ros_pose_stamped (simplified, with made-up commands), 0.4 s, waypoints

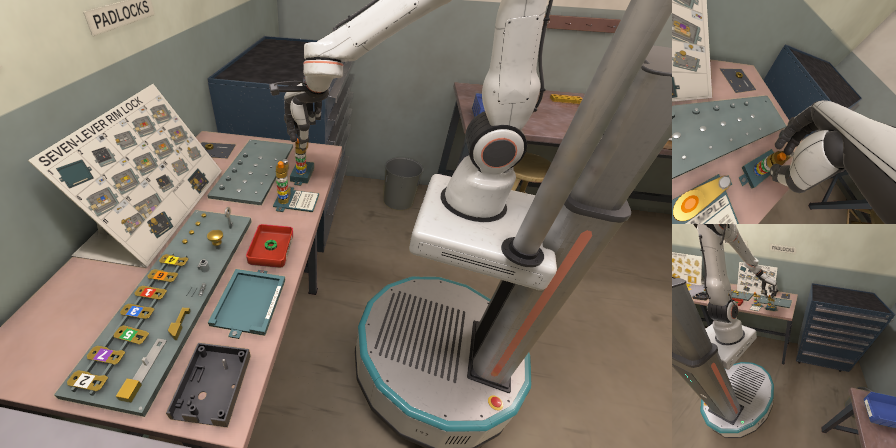R 571 -7 953, 1 -3 -100, 69 -72 3, 29, tips 21 41 177, 33 91 178, 9 92 178, -14 57 94, -31 56 85. Base. Camera 142 845 1443, 26 -72 -65, -93 -36 3
pose: {position: {x: 0.5712, y: -0.0070, z: 0.9534}, orientation: {x: 0.928, y: 0.373, z: 0.000, w: 0.016}}
gripper: {position: 0.0289}
thumb: {thumb_x: 0.0215, thumb_y: 0.0413, thumb_z: 0.1766}
index: {index_x: 0.0334, index_y: 0.0913, index_z: 0.1780}
middle: {middle_x: 0.0088, middle_y: 0.0917, middle_z: 0.1778}
ring: {ring_x: -0.0140, ring_y: 0.0574, ring_z: 0.0937}
little: {little_x: -0.0306, little_y: 0.0556, little_z: 0.0846}
base: {forward: 0.0000, left: 0.0000, turn_left: 0.000}

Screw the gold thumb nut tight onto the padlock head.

pose: {position: {x: 0.5703, y: -0.0080, z: 0.9477}, orientation: {x: 0.830, y: 0.558, z: 0.010, w: 0.014}}
gripper: {position: 0.0290}
thumb: {thumb_x: 0.0208, thumb_y: 0.0411, thumb_z: 0.1767}
index: {index_x: 0.0334, index_y: 0.0916, index_z: 0.1780}
middle: {middle_x: 0.0087, middle_y: 0.0917, middle_z: 0.1778}
ring: {ring_x: -0.0141, ring_y: 0.0575, ring_z: 0.0935}
little: {little_x: -0.0298, little_y: 0.0556, little_z: 0.0841}
